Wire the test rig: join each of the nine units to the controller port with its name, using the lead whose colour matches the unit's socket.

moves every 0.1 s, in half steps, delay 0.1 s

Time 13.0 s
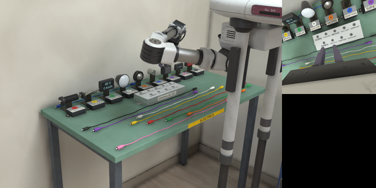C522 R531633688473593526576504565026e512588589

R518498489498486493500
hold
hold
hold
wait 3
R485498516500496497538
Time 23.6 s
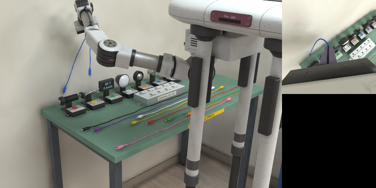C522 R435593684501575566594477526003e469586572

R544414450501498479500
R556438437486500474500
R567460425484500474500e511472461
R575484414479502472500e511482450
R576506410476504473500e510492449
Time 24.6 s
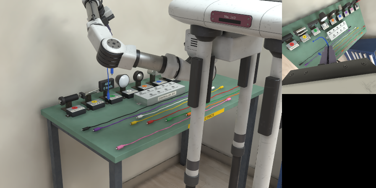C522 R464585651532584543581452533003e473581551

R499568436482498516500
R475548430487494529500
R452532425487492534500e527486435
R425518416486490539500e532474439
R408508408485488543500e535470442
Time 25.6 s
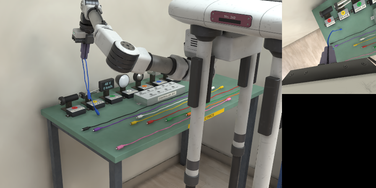C522 R437602610479597514585511552003e485577525

R497508500501506501500
R525508526503512494500
R544510544504514490500
R560522562505518486500e481516520
R565540574508520483500e476522529
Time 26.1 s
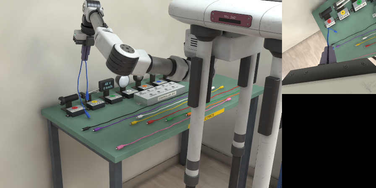C522 R440605613480597517588510546003e485579524

R558564576502516483500
R545584572492508485500
R533602567484500488500e463522566
R528610564478494488500e463516578
R535602565477492489500e465512588
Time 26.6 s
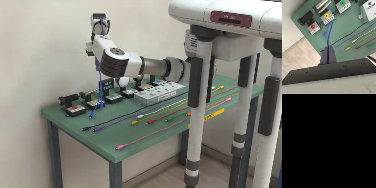C522 R452624631495599513592500538003e477585536

R548584572480492489500e468512593
R567562581488492489500e473520587
R581544586500488486500e480524577
R595532591508486486500e485524568
R601526594511486485500e488526568
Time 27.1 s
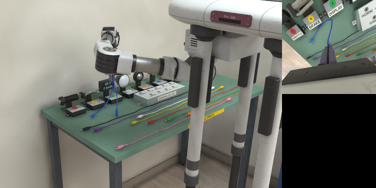C522 R468642651505600502588495546003e470590557

R605536590509488484500e491530571
R602550581508492486500e494538568
R597566569505500491500e497542565
R588574558503508497500e501540569
R575574543501514499500e504536561
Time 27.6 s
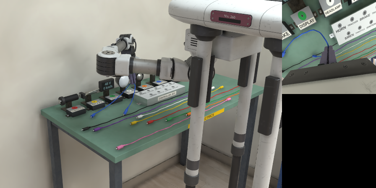C522 R493654671515599509584483551003e468598575

R561566532500512500500
R545550522500510500500
R533538514
R517520508500504500500
hold
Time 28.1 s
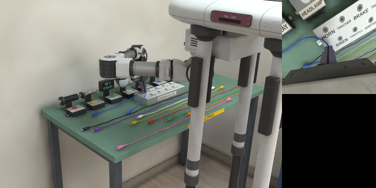C522 R506668678515599507588483544003e469605587

hold
hold
R499500499501500499524
hold
R500500500
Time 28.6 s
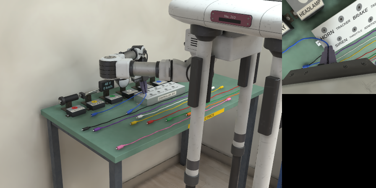C522 R506668678516598507589482543003e469606587

hold
hold
hold
R497488500
R496468499
R491442497
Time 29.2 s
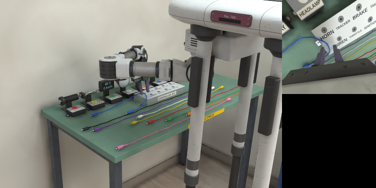C522 R506668678516598508589482543027e469606587

R488422495
R477406489500500503500e500444486
R460398482500498503500e499438472
R437416471496504513500e502440474
R417460463485516530500e505442486
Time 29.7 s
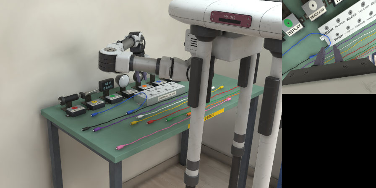C522 R503651677515599508589483543027e469595584

R414504461475530545500e510444512
R425526463462540549500e514450538
R437536465453546544500e516464556
R442540468446548537500e518476566
R442542468443548529500e518488566
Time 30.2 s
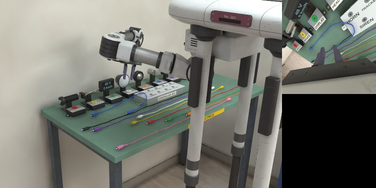C522 R482646667481597485596522517027e471583588

R441540467438548519500e519492564
R438542464437546509500e523484563
R435542464436544501500e522494559
R434542466438542494500e516512550
R437542468439538487500e510530542
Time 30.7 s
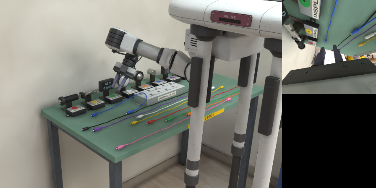C522 R466657658455575452588530463027e476580603

R441544470449528485500
R445546471463514487500
R452544475479504494500
R463536482491500497500
R476526488
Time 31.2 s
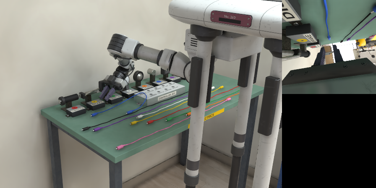C522 R453667652450559436580502440027e477589610

hold
hold
hold
hold
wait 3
R494508486500502500500
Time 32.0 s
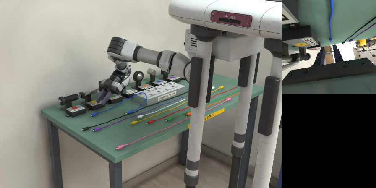C522 R448671649451558435580501440027e477591610

R488518472499504501500
R482526458499508501500e489496473
R480530457500508500500
R480532460
R486534468
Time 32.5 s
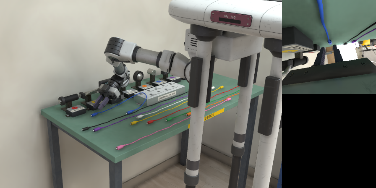C522 R445676641447557437577501437027e475591605

R489528479
R492522488
R494512495
R499506499
R499504499
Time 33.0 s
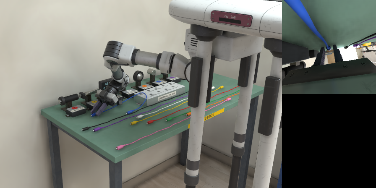C522 R442681637447557437577501437027e473594602

R499504499500500500473
hold
hold
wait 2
R497504500500502500500
hold
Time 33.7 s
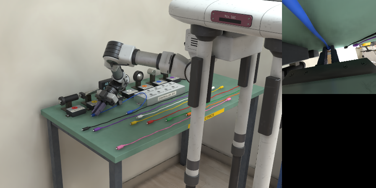C522 R443681637448557437577501437012e473594602

hold
R499482501
R502458507
R514436524504508501500e507448498
R528428543510514501500
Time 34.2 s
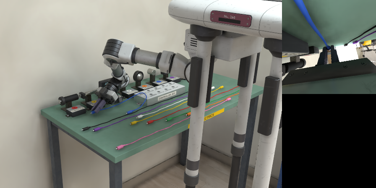C522 R442678638447557437577501436012e473592601

R548428569518518495500
R561438587527516489500e511454502
R570448598535512486500e512464505
R574458602540504480500e507478504
R576466603544498476500e504492504
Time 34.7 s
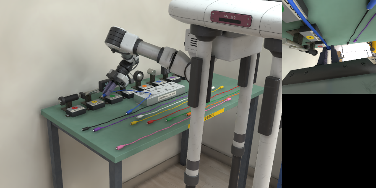C522 R457661658444572459568511428012e476579601

R579472603546494474500e502502507
R580478605544490476500e502512513
R580482605544488476500e501520517
R583490605544484473500e501526520
R583494605544482473500e501530520
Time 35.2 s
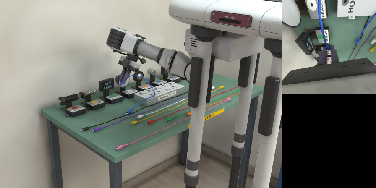C522 R477654684464593488577522439012e477580604

R583498605544482473500e502534524
R584498603544482473500e504536525
R584496603544482473500e505538527
R583496605544482473500e507540528
R583496605544482473500e510540531
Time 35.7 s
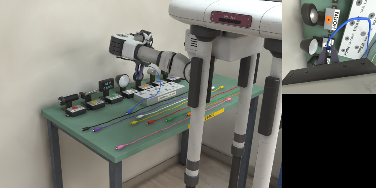C522 R499653710487597521590520461012e478588611

R584496606542482473500e514542535
R586496607540484472500e520548543
R586496607536488473500e527546550
R583508605529490478500e537544560
R574522596521492481500e546544565
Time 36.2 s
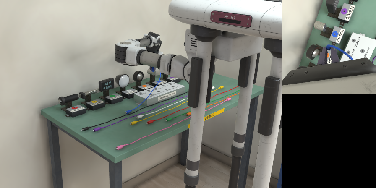C522 R521652737504586551597508479012e482599621

R551548572509494487500e541542552
R521570542503496494500
R503568517
R500554506
R500528500
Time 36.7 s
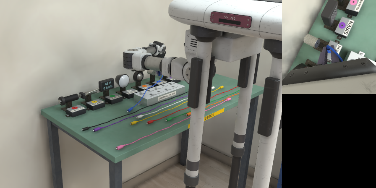C522 R529663750509582556599501483012e491610632

R500510500500500500500
R499500499
hold
hold
hold
hold
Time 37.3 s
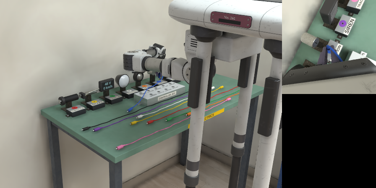C522 R529667750509582556599501483012e491612632

R499508499
R496514499
R496518499
R499516499
R499514499
R500514500e500500497
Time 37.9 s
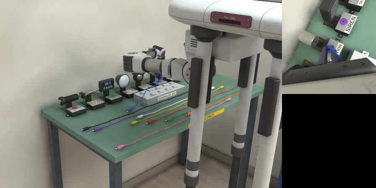C522 R529670750509582556599501483012e491614632

R500516500
R500522500
R500532500
R500540500
R500538500
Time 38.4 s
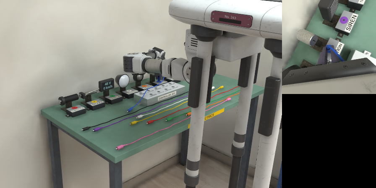C522 R528671750509581558599501483012e491614632

hold
hold
hold
hold
R501542501
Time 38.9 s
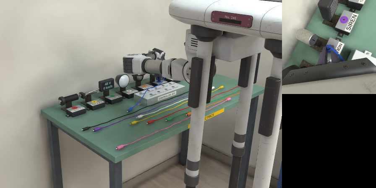C522 R528672750509581558599501483012e491615631

R501548501
R500548500
R500546500
hold
hold
R500524500
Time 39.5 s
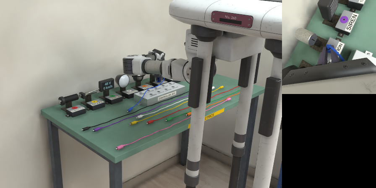C522 R528673750509580560599501483012e491616631

R500506500490500502514e506488508
R500500500
hold
hold
hold
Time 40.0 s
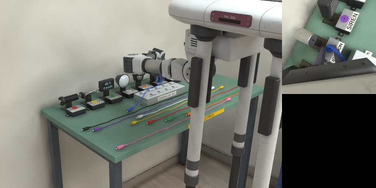C522 R528673750509582556599501483026e491615632

hold
R500496500
R498478490
R496458480
R493440469486500503500e490450496
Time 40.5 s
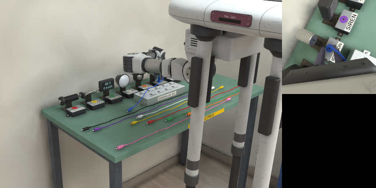C522 R528670749509582556599501483026e491614632

R491430459468500505500e505430513
R490420449448500509500
R489416438435500511500
R486414427434508521500
R479422414440520532500e545420531
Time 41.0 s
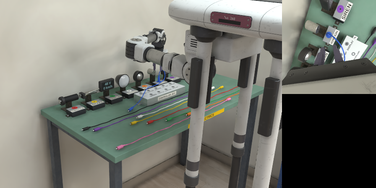C522 R526651736502597523599502483026e494598635

R468442399453530541500e516426501
R461468387466534545500e486438474
R462500377470534543500e472456460
R463522375466532539500e475468463
R463542375459528535500e481484474
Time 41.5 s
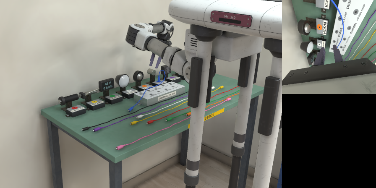C522 R518642709469595493586525455026e495582634

R459554380454526528500e484500482
R452562384451522523500e488500486
R448568389450516516500e496496493
R448566391451510509500e491504492
R455562395453506503500e484518488
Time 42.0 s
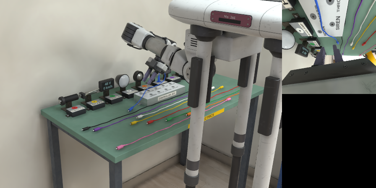C522 R507655683447579470570521432026e492579629

R464556406463504498500
R475546419474500498500
R481534438487498499500
R487524458
R494514478
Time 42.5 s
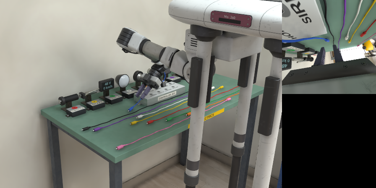C522 R498668660446568450568501427026e486584624

hold
hold
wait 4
R491506497503494497500
R483512492505488494500
R477518489508482491500e481504471
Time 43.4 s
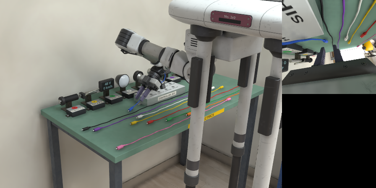C522 R498670658446568450569501427026e485585622

R478518491510478490500e481506471
R477520489510476490500e478510465
R477522489511478491500e479514467
R474528490507486496500e484516474
R476532491503494497500e490516485
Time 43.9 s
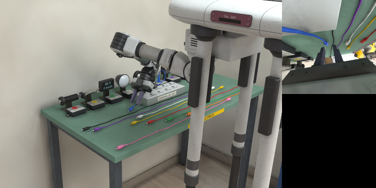C522 R491675655462576447581500442026e479587614

R481530491
R490524493
R497514497
hold
hold
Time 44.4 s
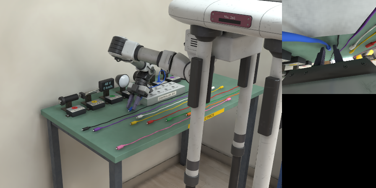C522 R487681653465577447583500444026e478591612

R500500500500500500474
hold
hold
hold
hold
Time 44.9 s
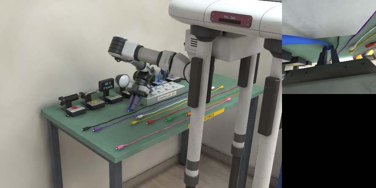C522 R487681654465577447583500444012e478591612

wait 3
R501478501
R503454503
R507430510507504501500e502450486
R515416522515508498500e503438479
R528406537524508489500e500436465
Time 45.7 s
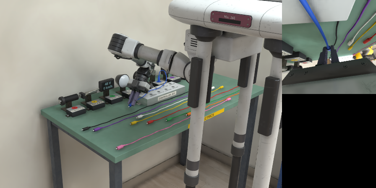C522 R488676654464578448583500444012e478586610

R544406549533502479500e497452459
R556410560539498473500e494464456
R563418570543496472500e495478465
R568430577546496472500e493490472
R572442581547496470500e489506476
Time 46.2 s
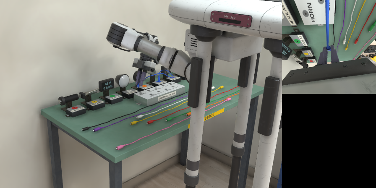C522 R500651667477594475581504442012e477574601

R574456585551500468500e487522482
R577468588551502468500e484534485
R575480587554506468500e481552488
R575490584555510467500e480570489
R574502582553516464500e480586492
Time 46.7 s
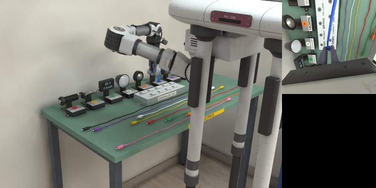C522 R517640686501599513583506444012e474580597

R572518578547518464500e484598499
R560554564534514466500e493606510
R547586546520510472500
R529598527506506481500
R516592512500502492500
